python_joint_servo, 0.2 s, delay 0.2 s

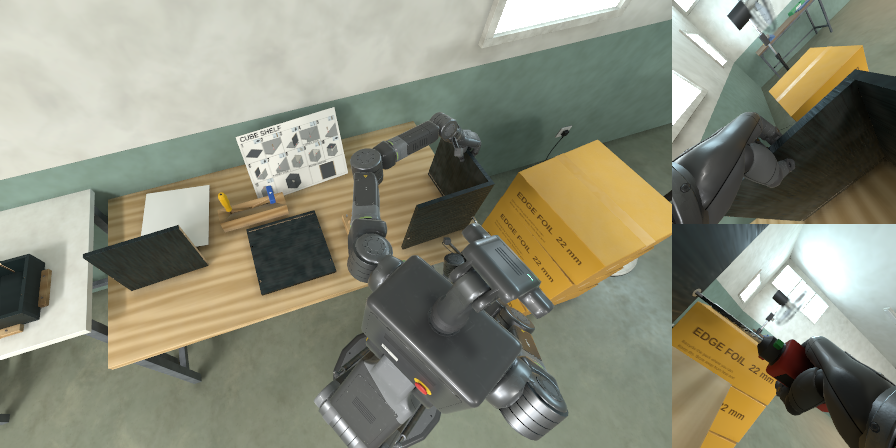R joints 44 -11 -94 46 -36 -90 112, 553 27 821, 69 -34 -64, 61 -22 76, 0, tips 16 38 119, 20 51 122, 5 44 119, -12 47 120, -28 62 109. L joints 77 47 -71 63 93 -50 -23, 649 322 1024, 14 -6 -99, -84 52 -15, 8, tips 15 -33 123, 20 -57 126, 6 -55 126, -13 -54 122, -30 -53 110. Torso joints 357. Base. Camera -295 1 2033, 34 38 -86, 73 -69 -2
right.servo_j([0.773, -0.187, -1.633, 0.805, -0.628, -1.563, 1.959])
right.gripper.move(0.000)
right.move_thumb(0.016, 0.038, 0.119)
right.move_index(0.020, 0.051, 0.122)
right.move_middle(0.005, 0.044, 0.119)
right.move_ring(-0.012, 0.047, 0.120)
right.move_little(-0.028, 0.062, 0.109)
left.servo_j([1.341, 0.825, -1.242, 1.099, 1.625, -0.874, -0.407])
left.gripper.move(0.008)
left.move_thumb(0.015, -0.033, 0.123)
left.move_index(0.020, -0.057, 0.126)
left.move_middle(0.006, -0.055, 0.126)
left.move_ring(-0.013, -0.054, 0.122)
left.move_little(-0.030, -0.053, 0.110)
torso.move(0.357)
base.move(0.000, 0.000, 0.000)

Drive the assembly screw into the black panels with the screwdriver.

right.servo_j([0.780, -0.186, -1.600, 0.833, -0.590, -1.556, 1.935])
right.move_thumb(0.020, 0.067, 0.104)
right.move_index(0.019, 0.033, 0.114)
right.move_middle(0.005, 0.043, 0.119)
right.move_ring(-0.012, 0.046, 0.120)
right.move_little(-0.027, 0.061, 0.108)
left.servo_j([1.323, 0.823, -1.249, 1.109, 1.624, -0.860, -0.398])
left.gripper.move(0.000)
left.move_thumb(0.022, -0.077, 0.098)
left.move_index(0.019, -0.030, 0.112)
left.move_middle(0.005, -0.040, 0.118)
left.move_ring(-0.012, -0.048, 0.119)
left.move_little(-0.027, -0.050, 0.108)
